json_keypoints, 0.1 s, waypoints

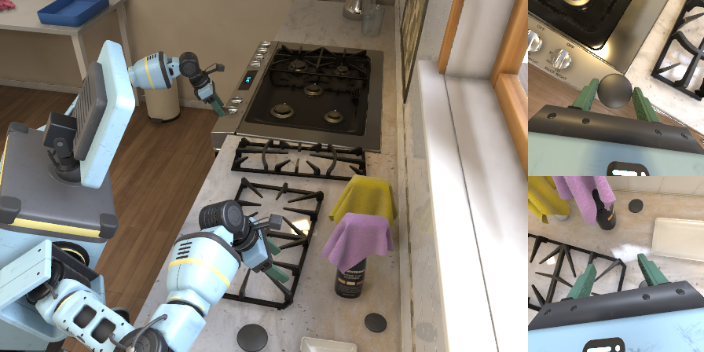R 544 -313 165, 60 -7 -80, -12 -99 0, 74. L 618 512 105, 48 -10 -87, -20 -98 0, 60. Base. Camera 274 -982 997, 26 74 -62, 95 -32 1
{"right": {"points": [472.6, -304.2, 261.3, 550.1, -266.2, 165.6, 538.5, -359.4, 165.3]}, "left": {"points": [561.3, 523.9, 209.4, 610.3, 473.0, 104.4, 626.6, 551.6, 104.7]}, "base": [0.0, 0.0, 0.000]}

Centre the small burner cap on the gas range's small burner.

{"right": {"points": [473.0, -302.9, 261.9, 549.7, -264.8, 165.6, 538.1, -358.1, 165.4]}, "left": {"points": [562.4, 524.5, 209.4, 612.2, 480.4, 104.1, 625.6, 546.0, 104.2]}, "base": [0.6, -13.3, 0.036]}
